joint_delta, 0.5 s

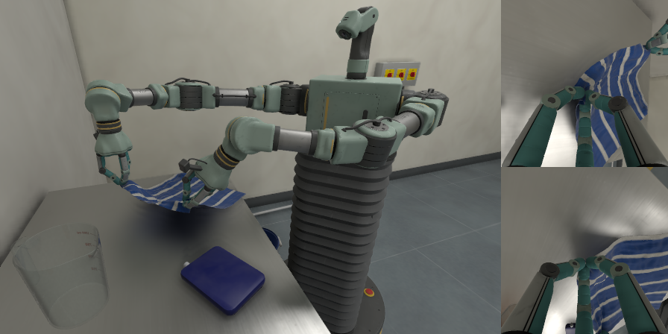R joints 97 57 -90 50 -131 118 -3, 539 -572 84, 0 1 -100, -72 69 0, 0, tips 0 -7 146, 9 6 147, -5 2 146. L joints 86 -18 -81 53 -114 66 -36, 547 -320 84, 17 -61 -77, -1 -79 62, 0, tips 0 8 147, 12 -1 147, -5 -1 147. Torso joints 345. Camera 1023 77 446, -83 -39 -41, -42 91 0

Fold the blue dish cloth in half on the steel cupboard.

R586565446552477564356529t500522485i470482475m529484475 L526459496482454431494534t500473482i465515473m530516473
